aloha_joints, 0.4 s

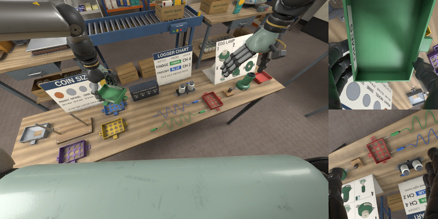R joints -23 139 30 108 -70 41 49, 482 -340 1144, 0 0 -100, 0 100 0, 126, tips 0 -75 145, 23 74 147, 0 74 147, -23 74 147. L joints 121 41 -126 100 -77 23 126, 517 290 997, -10 4 -99, -95 29 11, 90, tips 0 56 145, 23 -52 147, 0 -52 147, -23 -52 147. Torso joints 731. Base. Camera 123 -3 1443, 52 -2 -86, -4 -100 0
[2.118, 0.717, -2.202, 1.754, -1.341, 0.408, 2.203, 0.72, 0.000, 0.056, 0.145, 0.023, -0.052, 0.147, 0.000, -0.052, 0.147, -0.023, -0.052, 0.147, -0.400, 2.433, 0.528, 1.891, -1.228, 0.711, 0.857, 1.00, 0.000, -0.075, 0.145, 0.023, 0.074, 0.147, 0.000, 0.074, 0.147, -0.023, 0.074, 0.147, 0.731, 0.000, 0.000, 0.000]

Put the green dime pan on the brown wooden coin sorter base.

[2.159, 0.764, -2.268, 1.681, -1.336, 0.453, 2.454, 0.60, 0.000, 0.019, 0.141, 0.023, -0.031, 0.146, 0.000, -0.031, 0.146, -0.023, -0.031, 0.146, -0.401, 2.433, 0.528, 1.890, -1.229, 0.711, 0.856, 1.00, 0.000, -0.075, 0.145, 0.023, 0.074, 0.147, 0.000, 0.074, 0.147, -0.023, 0.074, 0.147, 0.731, 0.000, 0.000, 0.000]
